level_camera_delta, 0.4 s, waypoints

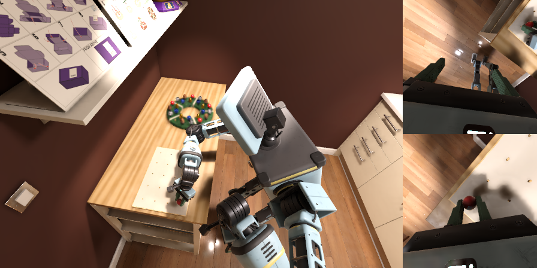R -87 955 405, -25 94 -23, -71 -2 71, 29. L 101 733 201, -1 100 0, -18 0 98, 110. Base. Camera 1837, 2 73 68, 100 -3 0

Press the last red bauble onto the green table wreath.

R496434538500509500490 L500500500 B500500500
